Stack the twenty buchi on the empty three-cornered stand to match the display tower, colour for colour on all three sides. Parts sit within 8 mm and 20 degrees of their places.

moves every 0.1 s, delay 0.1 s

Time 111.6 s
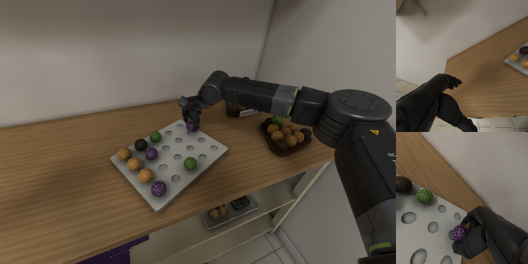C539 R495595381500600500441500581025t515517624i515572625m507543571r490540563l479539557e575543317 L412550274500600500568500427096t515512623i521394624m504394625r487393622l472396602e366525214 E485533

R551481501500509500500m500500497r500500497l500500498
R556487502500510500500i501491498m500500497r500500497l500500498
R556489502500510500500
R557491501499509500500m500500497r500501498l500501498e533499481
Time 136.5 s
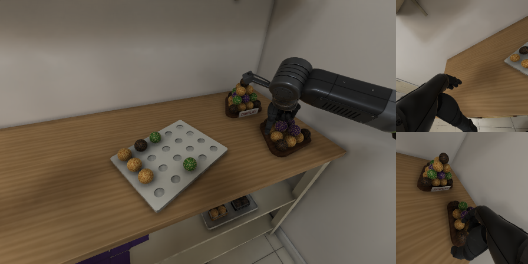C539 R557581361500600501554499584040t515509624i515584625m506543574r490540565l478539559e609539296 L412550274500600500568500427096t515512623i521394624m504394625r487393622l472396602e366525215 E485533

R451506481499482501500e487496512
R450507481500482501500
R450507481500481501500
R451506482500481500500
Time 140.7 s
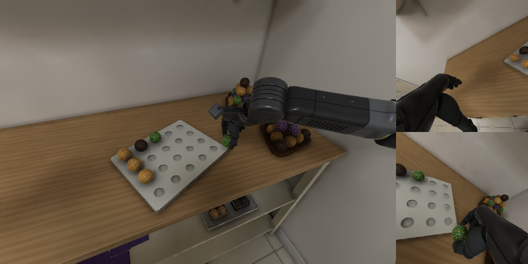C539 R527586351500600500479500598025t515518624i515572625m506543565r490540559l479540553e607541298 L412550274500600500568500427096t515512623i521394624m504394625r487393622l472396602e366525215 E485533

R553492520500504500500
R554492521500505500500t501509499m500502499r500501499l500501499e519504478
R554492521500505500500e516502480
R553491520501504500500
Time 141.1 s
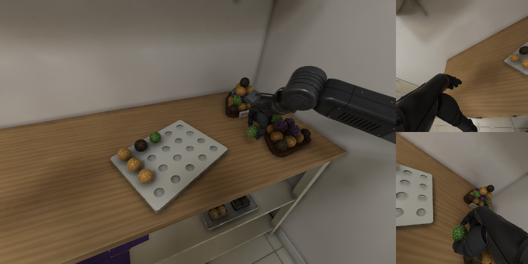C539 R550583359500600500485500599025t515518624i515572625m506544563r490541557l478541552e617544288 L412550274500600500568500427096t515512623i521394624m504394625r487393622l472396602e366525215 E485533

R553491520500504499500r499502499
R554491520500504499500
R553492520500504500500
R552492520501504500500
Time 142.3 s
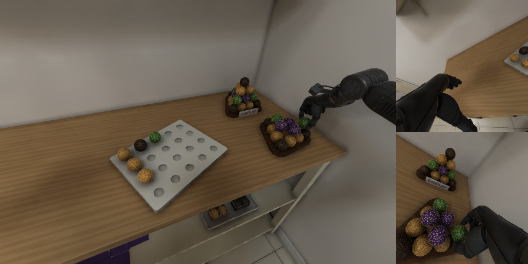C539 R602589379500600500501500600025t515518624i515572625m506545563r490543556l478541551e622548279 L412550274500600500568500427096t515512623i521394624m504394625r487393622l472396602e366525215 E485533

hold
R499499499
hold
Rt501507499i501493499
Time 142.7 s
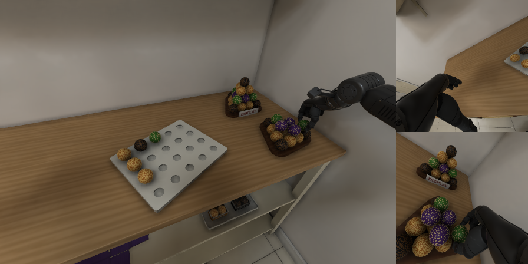C539 R602591379500600500501500600025t515518624i515572625m506545563r490543556l478541551e622549279 L412550274500600500568500427096t515512623i521394624m504394625r487393622l472396602e366525215 E485533

R497501500t500502500i500498500
R495503500t500499500i500501500
R496503500t500499500i500501500
Rt500498500i500501500
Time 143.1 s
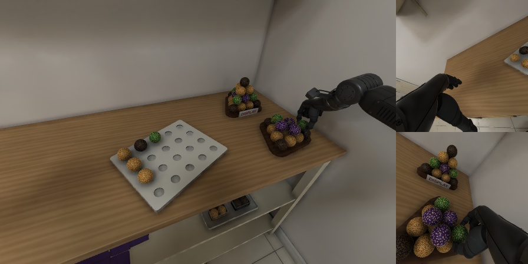C539 R601592379500600500501500600027t515517625i515573626m506545563r490543556l478541551e622549280 L412550274500600500568500427096t515512623i521394624m504394625r487393622l472396602e366525215 E485533

R499499499t500498500i500502500
R499497499t500495500i500507500m500499502r500499501l500499501
R499490499t500492500i500510500m500499505r500499502l500499504
R496482499500499500500t500495500m500500506r500498506l500499503
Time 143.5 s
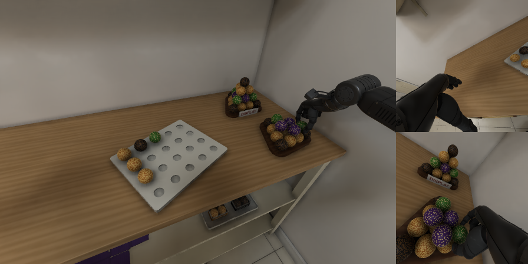C539 R601592379500600500501500600032t515514625i515576626m506545563r490543556l478541551e622549280 L412550274500600500568500427096t515512623i521394624m504394625r487393622l472396602e366525215 E485533

R484475498500496500500m500500506r500499504l501499505
R469474497500493500500m500500505l501499504
R455482496500489500500m500499505r501498503l501499504
R446491496500487500500r500498503
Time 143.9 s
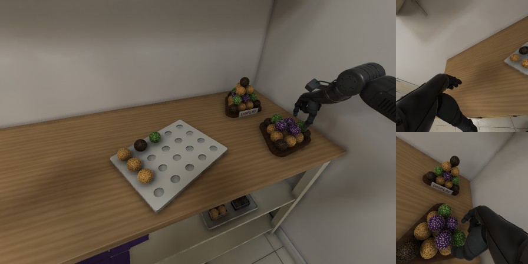C539 R593583379500600500494500600040t515509625i515584626m506544572r490541561l478539557e620547282 L412550274500600500568500427096t515512623i521394624m504394625r487393622l472396602e366525215 E485533

R442498496500486500500r500499503e491493514
R442500495500486500500
R443500495500486500500r500501501
R442501495500485500500r500501501
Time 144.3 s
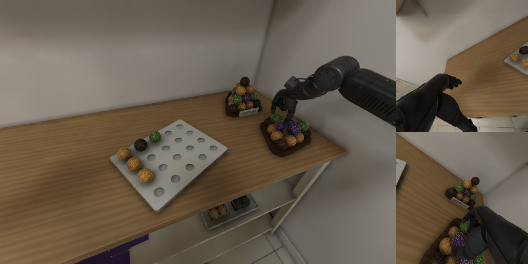C539 R572582377500600500477500597040t515509625i515584626m506544574r490539565l479539559e617545287 L412550274500600500568500427096t515512623i521394624m504394625r487393622l472396602e366525215 E485533

R441501495500485500500r500501501
R442502495500486500500e480494521
R442501495500486501500e478493521
R442500495500486501500
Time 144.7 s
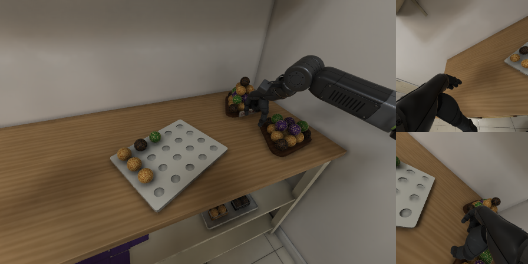C539 R547583375501600500457500590040t515509625i515584626m506544574r490540566l479539559e610543295 L412549274500600500568500427096t515512623i521394624m504394625r487393622l472396602e366525215 E485533

R442501495500485500500
R442502495500485500500
R442502495500486501500e467496522
R443501495501486501500
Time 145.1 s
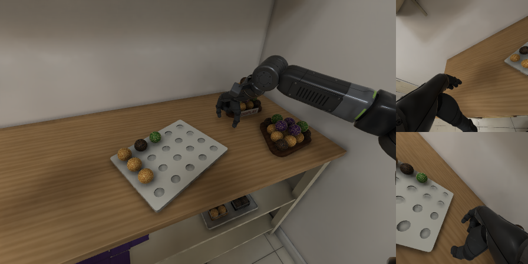C539 R520584374500600500436500577040t515509625i515584626m506544574r490540566l479539559e595542308 L412550274500600500568500427096t515512623i521394624m504394625r487393622l472396602e366525215 E485533

R443500495501486500500
R443501495500486500500
R443501495500486501500
R443501495500486501500e455501515
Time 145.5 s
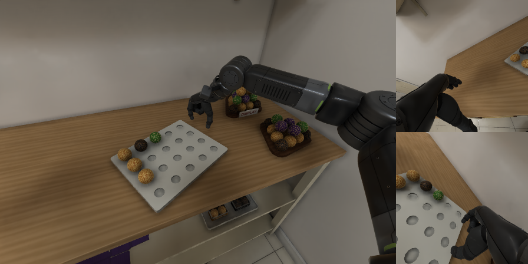C539 R499585372501600500423501564040t515509625i515584626m506544574r490540566l479539559e582542314 L412550274500600500568500427096t515512623i521394624m504394625r487393622l472396602e366525215 E485533

R444501494501486500500
R445501494501486500500
R449504495500485501500
R456507496500486501500
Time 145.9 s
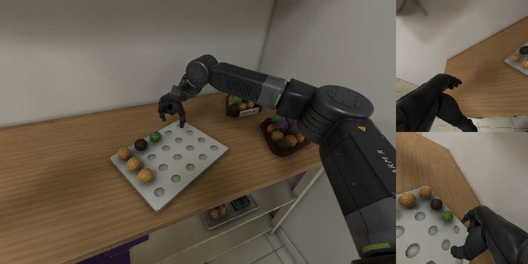C539 R475585370501600500412501547040t515509625i515584626m506544574r490540566l479539559e563543319 L412550274500600500568500427096t515512623i521394624m504394625r487393622l472396602e366525214 E485533

R469510497501490501500
R483511498501493500500
R494506499
hold
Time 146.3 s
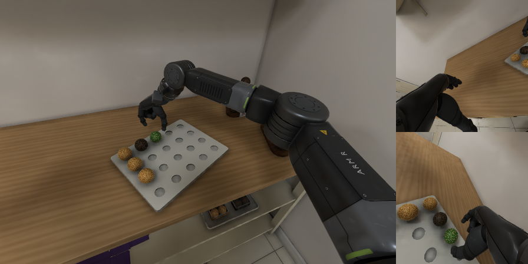C539 R460590369500600500405500532040t515509625i515584626m506544574r490540566l479539559e549547320 L412550274500600500568500427096t515512623i521394624m504394625r487393622l472396602e367525214 E485533

hold
hold
R501513499t500504500i500496500e501504500
R502526499e502510501
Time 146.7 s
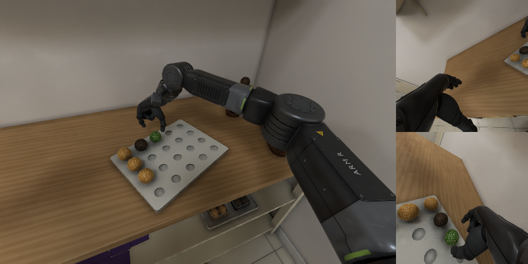C539 R460590369500600500405500531040t515509625i515584626m506544574r490540566l479539559e548548321 L412550274500600500568500427096t515512623i521394624m504394625r487393622l472396602e367525214 E485533

R502528499t500504500i499496500
R501519499t500503500i500495500
R501510499t500503500i500495500
Rt500504500i500494500
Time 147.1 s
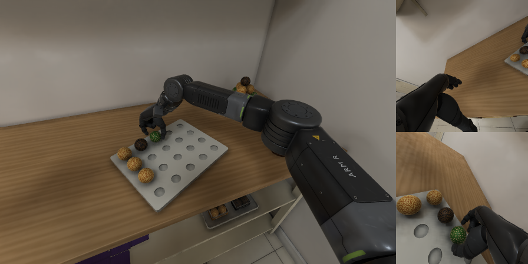C539 R460600369500600500405500531033t515513625i515579626m506544574r490540566l479539559e548552321 L412549274500600500568500427096t515512623i521394624m504394625r487393622l472396602e367525214 E485533

Rt500504500i500494500
Rt500499500i500494500
R501497499t501500500i500498500
R502490499t501505499i501495499m500500499
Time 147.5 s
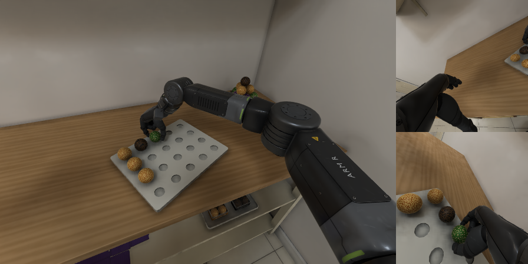C539 R460601369500600500405500531028t515515625i515573626m506544574r490540566l479539559e549552321 L412549274500600500568500427096t515512623i521394624m504394625r487393622l472396602e367525214 E485533

R505481499t501512498i501492498m500500497r500500497l501500498
R517473499t500510499
R531471499500501500500t500510499i501491498m500500497r500500497l501500497
R546476499500502501500m500500497r500500497e542488497
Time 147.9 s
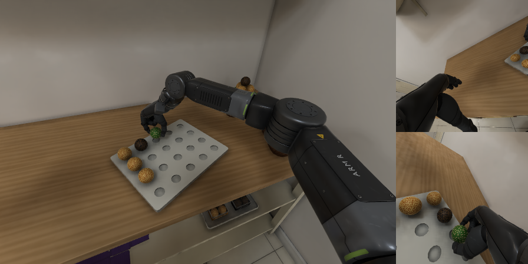C539 R463595369500600500405500531026t515517624i515572625m506544572r490540564l479539558e552550321 L412550274500600500568500427096t515512623i521394624m504394625r487393622l472396602e367525214 E485533

R555484499500503501500m500500497r500500497l501500498e549491494
R560490499499503500500m500500497r500500497l500500498e550496491
R559494498499503500500e547500489
R558494498499503500500m500500497r500501497l500500498e547501485
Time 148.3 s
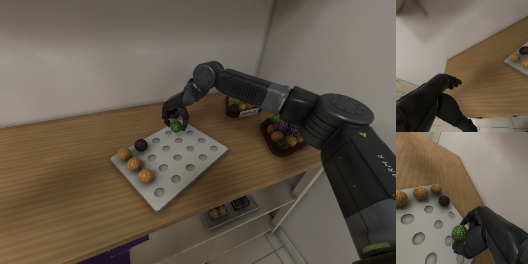C539 R486588369499600500407499536025t515517624i516571625m506544567r490540560l479539554e576546317 L412550274500600500568500427096t515512623i521394624m504394625r487393622l472396602e366525214 E485533

R559494499500503500500e543501484
R559494499500503499500m500500497l500501498e541501481
R558494498e538502480
R558494498499502500500m500501498r499501499l500501499e535502479
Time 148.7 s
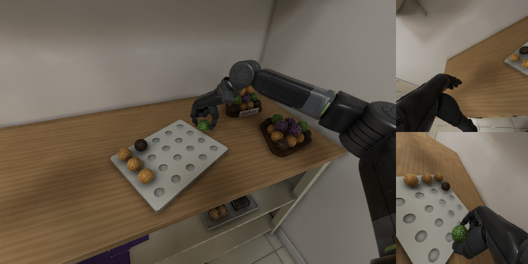C539 R508586368500600501408499540025t515517624i516571625m506544565r490541558l479539553e590547311 L412550274500600500568500427096t515512623i521394624m504394625r487393622l472396602e366525214 E485533

R558494499499503500500e533501477
R558493499500503500500
R558494498500503500500r500501499l500501499
R558494498500503499500
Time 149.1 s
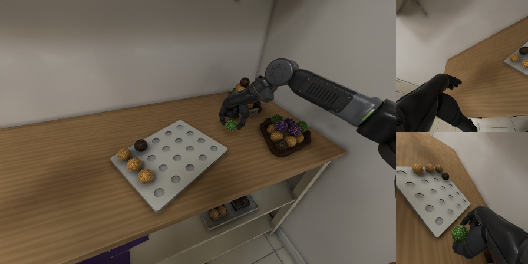C539 R535584368499600500410499543026t515517624i516571625m506545563r490541557l478540552e607548299 L412550274500600500568500427096t515512623i521394624m504394625r487393622l472396602e366525215 E485533

R558493498499503499500
R558493499499503500500
R557495499500503500500
R555500499500503500500
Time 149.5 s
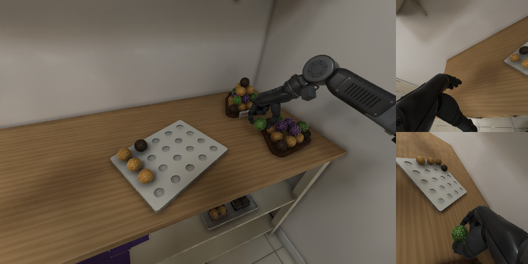C539 R557582367499600500412500547026t515517624i516571625m506545563r490542556l478541551e614549292 L412550274500600500568500427096t515512623i521394624m504394625r487393622l472396602e366525215 E485533

R552506498500503499500
R538515499
R523521499500501500500e507502490
R511519500500501500500
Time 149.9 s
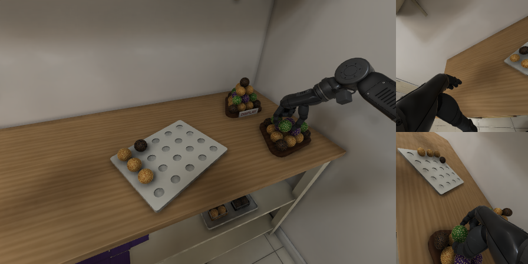C539 R577585367500600500414500550026t515517624i516571625m506545563r490542556l478541551e619551285 L412550274500600500568500427096t515512623i521394624m504394625r487393622l472396602e366525215 E485533

R503512500
R499505499
R499501499
hold
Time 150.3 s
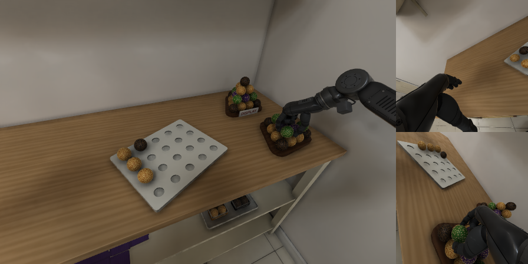C539 R580590367499600500414499551026t515517624i516571625m506545563r490542556l478541551e620551283 L412549274500600500568500427096t515512623i521394624m504394625r487393622l472396602e366525214 E485533

hold
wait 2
R498499499
hold
hold
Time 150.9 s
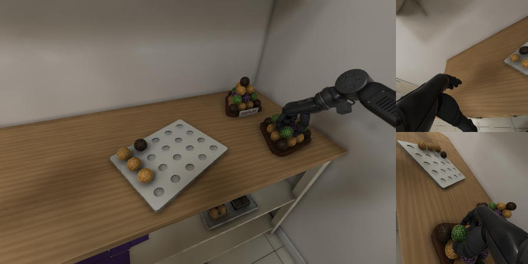C539 R580590367500600500414500551026t515517624i516571625m506545563r490542556l478541551e620551283 L412549274500600500568500427096t515512623i521394624m504394625r487393622l472396602e366525215 E485533

R499499500
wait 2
R500501500t501505499i500496499
R501503500t500499500i500499500
R501503500i500501500
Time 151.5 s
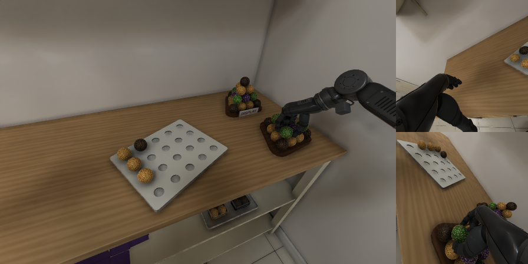C539 R580591367500600500414500551027t515516624i515572625m506545563r490542556l478541551e620552283 L412549274500600500568500427096t515512623i521394624m504394625r487393622l472396602e366525215 E485533

R500501500t500499500i500502500
Rt500498500i500502500
R499497499t500497500i500502500
R499490499t500493500i500509500m500499504r500500503l500500502
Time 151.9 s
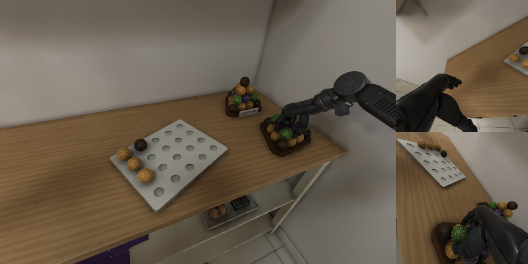C539 R580592367499600500414499551030t515514624i515574625m506545563r490542556l478541551e620552283 L412549274500600500568500427096t515512623i521394624m504394625r487393622l472396602e366525215 E485533

R496482498i500510500m500499506r500499504l500499503
R486477495500499500500t500497500m500500507r500498507l501498506
R473476490500497499500m500500506
R460483486500495499500m500500505r500499504l500500503
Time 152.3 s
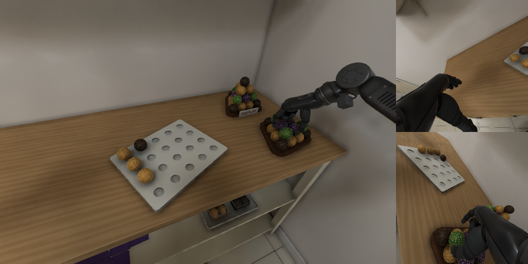C539 R577585366499600500413499550040t515509624i515584625m506544570r490540562l478540556e620551284 L412549274500600500568500427096t515512623i521394624m504394625r487393622l472396602e366525215 E485533

R451492482500494500500r500500502l500500502
R447499481500494500500m500500502r500500502
R446502481500494500500e494497508
R447504481500494500500r500500501l501500501e491497512
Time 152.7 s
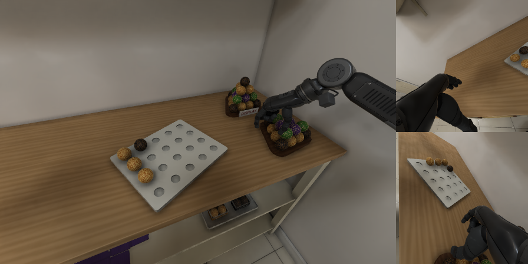C539 R556582359500600500410500543040t515509624i515584625m506544574r490540565l478539558e618550286 L412549274500600500568500427096t515512623i521394624m504394625r487393622l472396602e366525215 E485533

R447503481500494501500e489497514
R447504481499494501500e486498517
R446503481500494501500
R447504480500494500500
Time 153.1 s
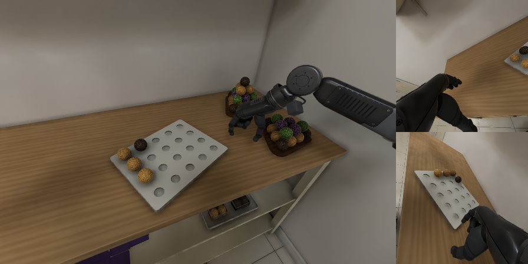C539 R534584351500600500406500535040t515509624i515584625m506544574r490540566l479539559e614549292 L412549274500600500568500427096t515512623i521394624m504394625r487393622l472396602e366525215 E485533

R447504480500494500500
R448503481500494500500e474496523
R448503481500494501500e473495522
R448503481500494501500e470495522
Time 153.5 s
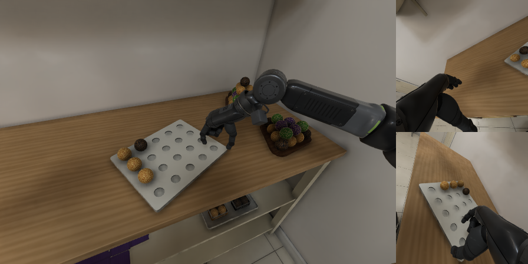C539 R512586343501600500403501526040t515509624i515584625m506544574r490540566l479539559e604548301 L412550274500600500568500427096t515512623i521394624m504394625r487393622l472396602e366525215 E485533

R447504480500495500500
R447503480501495500500
R448503481500494501500
R448503481500494501500e458497518
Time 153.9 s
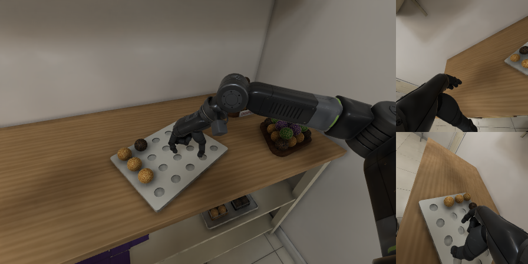C539 R489588335501600500402501518040t515509624i515584625m506544574r490540566l479539559e590546311 L412550274500600500568500427096t515512623i521394624m504394625r487393622l472396602e366525215 E485533

R449503481500494501500e456496516
R454502482501494500500e459496512
R460503485500495500500
R469501488500496501500
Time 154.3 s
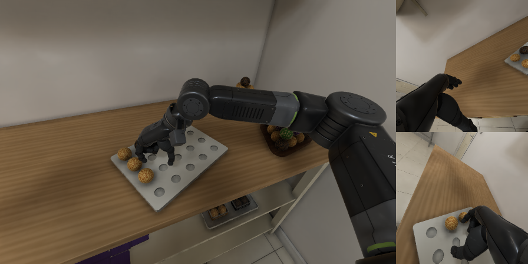C539 R469590328501600500400501509040t515509624i515584625m506544574r490540566l479539559e572545318 L412550274500600500568500427096t515512623i521394624m504394625r487393622l472396602e366525215 E485533

R480502491500497501500
R491500495
R498499498
hold
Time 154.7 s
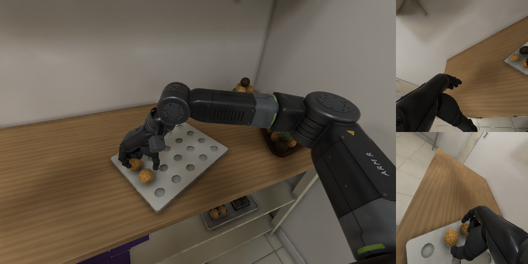C539 R461591326500600500400500506040t515509624i515584625m506544574r490540566l479539559e563546320 L412550274500600500568500427096t515512623i521394624m504394625r487393622l472396602e366525215 E485533

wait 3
R502499500
R503499500
hold
hold
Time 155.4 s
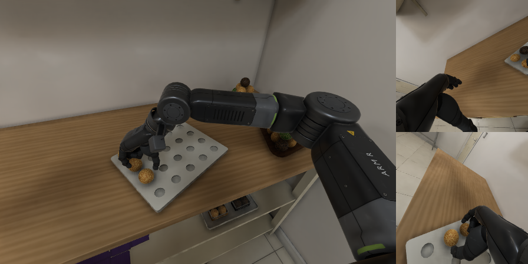C539 R461591326500600500400500506040t515509624i515584625m506544574r490540566l479539559e563546320 L412550274500600500568500427096t515512623i521394624m504394625r487393622l472396602e366525215 E485533

hold
R502512498t500505500i500495500
R502525498
R502528498i500495500
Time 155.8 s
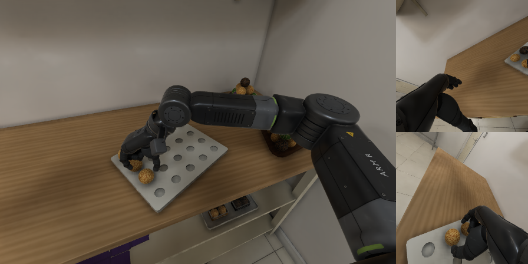C539 R461594325500600500400500506036t515511624i515581625m506544574r490540566l479539559e563547320 L412550274500600500568500427096t515512623i521394624m504394625r487393622l472396602e366525215 E485533

R502519499t500504500i500495500e499507501
R502510499i500495500
R501502500t500504500i500495500
Rt500504500i500495500
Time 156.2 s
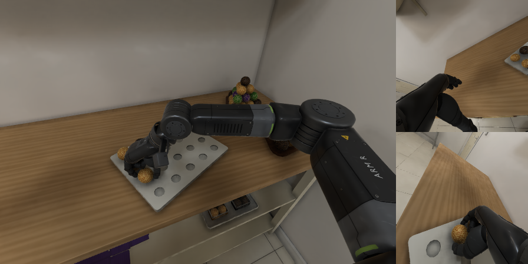C539 R461601325500600500400500506029t515515624i515575625m506544574r490540566l479539559e563550320 L412549274500600500568500427096t515512623i521394624m504394625r487393622l472396602e366525214 E485533

Rt500499500i500495500
R501498499t500502500i500498500
R502491499t500507499i500495499m500500498r500500499l500500499
R504483501t501511499i501493499m500500497r500500497l500500497
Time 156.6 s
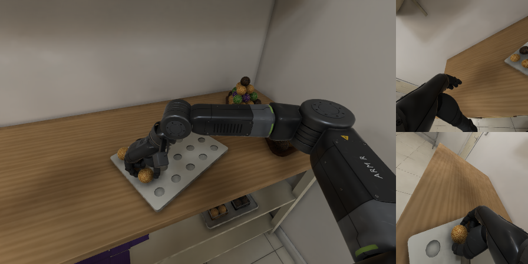C539 R461601325500600500400500506028t515515625i515572626m506544574r490540566l479539559e563550320 L412549274500600500568500427096t515512623i521394624m504394625r487393622l472396602e366525214 E485533

R514474506500504500500m500500497
R525469511500508500500t501510499i501491498m500500497r500500497l501500497
R538473516500513500500m500500497r500500497
R546481521500516500500m500500497l501501498e539489488
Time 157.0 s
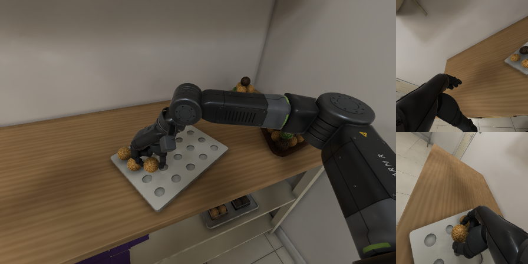C539 R468590328500600500401500514025t515518624i516572625m506544570r490540562l479539556e569546319 L412549274500600500568500427096t515512623i521394624m504394625r487393622l472396602e367525214 E485533

R550487524500517500500m500500497r500500497l500500498e542491485
R551489524500517500500e541494483
R551491524500517500500m500500497r500501497l500500498e538497482
R551491523500517500500e535498481
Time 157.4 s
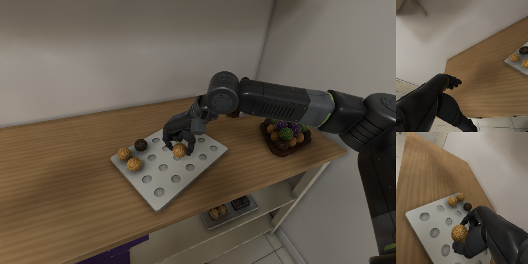C539 R489586339500600500407500538025t515518624i515572625m506544566r490540559l479540553e585543313 L412550274500600500568500427096t515512623i521394624m504394625r487393622l472396602e366525215 E485533

R551491524500517499500m500500497l500501499e533498480
R551491524500517499500m500501498r500501499l500501499
R550491523500517500500
R550491523500517500500
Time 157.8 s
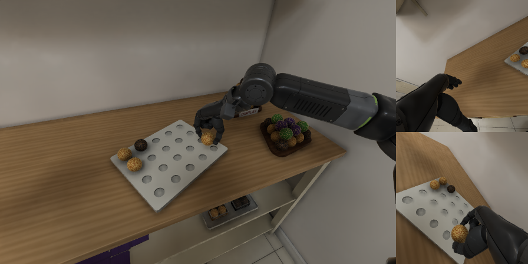C539 R510582349500600500420500560025t515518624i515572625m506545563r490541557l479541552e600542304 L412550274500600500568500427096t515512623i521394624m504394625r487393622l472396602e366525215 E485533

R550491524500517499500r499501499l500501499
R549491524500517499500
R550490524500517500500e516498484
R550490524501517500500e514499485
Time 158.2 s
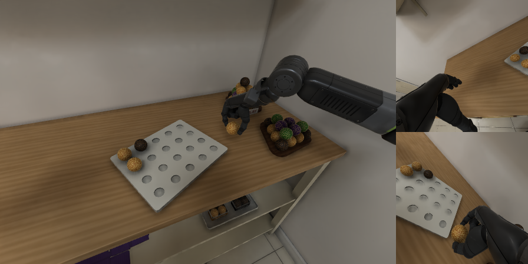C539 R531579359500600500437500578025t515518624i515572625m506545563r490542556l478542551e609544297 L412550274500600500568500427096t515512623i521394624m504394625r487393622l472396602e366525215 E485533

R550490524501517500500e512500487
R550491524500517499500e509499489
R550491524500517499500
R549491524500517500500
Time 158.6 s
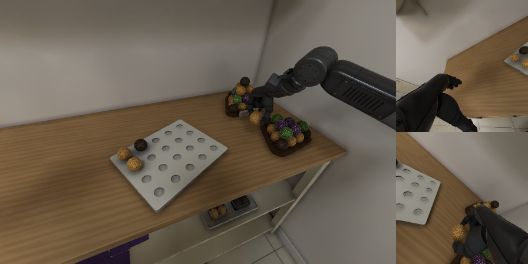C539 R552576369500600500458500591025t515518624i515572625m506545563r490542556l478542551e614544291 L412550274500600500568500427096t515512623i521394624m504394625r487393622l472396602e366526215 E485533

R549493523500517500500
R549492524500517499500
R547497523500517499500
R542504520501516499500
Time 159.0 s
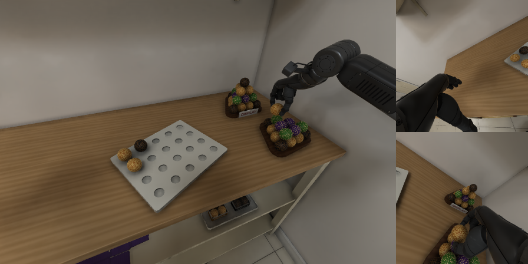C539 R573573380500600499482501598025t515518624i515572625m506545563r490542556l478542551e615544290 L412550274500600500568500427096t515512623i521394624m504394625r487393622l472396602e366525215 E485533

R531514514501514499500
R518520509501511500500e502501499
R507518504500506500500e501501498
R502510500
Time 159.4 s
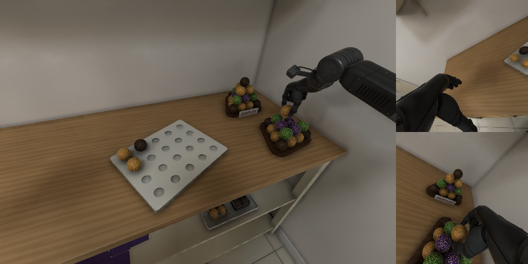C539 R585579385499600500500500600025t515518624i515572625m506545563r490542556l478542551e615544289 L412550274500600500568500427096t515512623i521394624m504394625r487393622l472396602e366525214 E485533

R499503499
hold
R499499499
hold
hold
